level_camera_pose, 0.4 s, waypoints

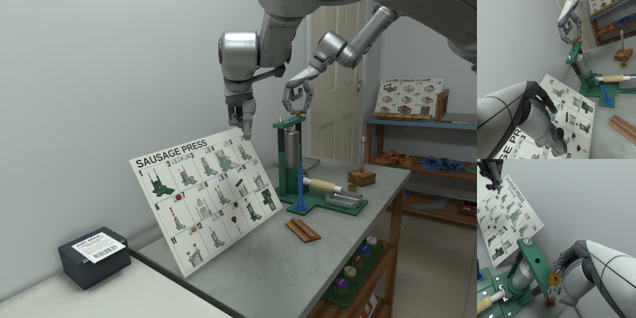R 199 169 1077, 0 100 0, -98 1 18, 23, tips 15 31 134, 26 71 136, 7 71 135, -11 45 61. L 9 180 769, 1 100 0, 9 0 -100, 19, tips 16 -26 122, 17 -75 124, 7 -47 80, -11 -44 71. Base. Camera 1202, -2 30 96, 100 7 0
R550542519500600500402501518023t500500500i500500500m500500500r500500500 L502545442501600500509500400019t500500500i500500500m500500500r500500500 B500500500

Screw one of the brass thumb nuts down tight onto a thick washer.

R550542519500600500447500585009t500512496i498491497m500495498r500501499 L502545442500600500509500400020i500501500
